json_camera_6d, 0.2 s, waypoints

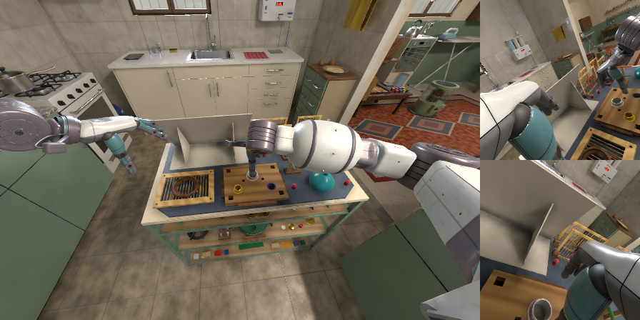R 60 4 692, 1 69 73, 17 -72 68, 65, tips 21 -3 153, 21 111 155, 8 55 93. L -297 -27 514, 26 56 78, -46 79 -41, 119, tips 21 14 152, 30 -130 154, 6 -130 154. Base. Head -14 46. Camera 629, 0 -70 -72
{"right": {"position": [0.060, 0.004, 0.692], "rotation": [-0.986, -0.117, 0.120, 0.167, -0.717, 0.677], "gripper": 0.065, "thumb": [0.021, -0.003, 0.153], "index": [0.021, 0.111, 0.155], "middle": [0.008, 0.055, 0.093]}, "left": {"position": [-0.297, -0.027, 0.514], "rotation": [0.847, 0.254, -0.467, -0.462, 0.785, -0.411], "gripper": 0.119, "thumb": [0.021, 0.014, 0.152], "index": [0.030, -0.130, 0.154], "middle": [0.006, -0.130, 0.154]}, "base": [0.000, 0.000, 0.000], "head": [-0.238, 0.798]}

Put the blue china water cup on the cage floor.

{"right": {"position": [0.073, -0.040, 0.671], "rotation": [-0.948, -0.226, 0.226, 0.319, -0.689, 0.650], "gripper": 0.052, "thumb": [0.021, 0.007, 0.153], "index": [0.021, 0.100, 0.155], "middle": [0.008, 0.054, 0.093]}, "left": {"position": [-0.297, -0.027, 0.514], "rotation": [0.847, 0.254, -0.467, -0.462, 0.786, -0.411], "gripper": 0.119, "thumb": [0.021, 0.014, 0.152], "index": [0.030, -0.130, 0.154], "middle": [0.006, -0.130, 0.154]}, "base": [0.000, 0.000, 0.000], "head": [-0.238, 0.798]}
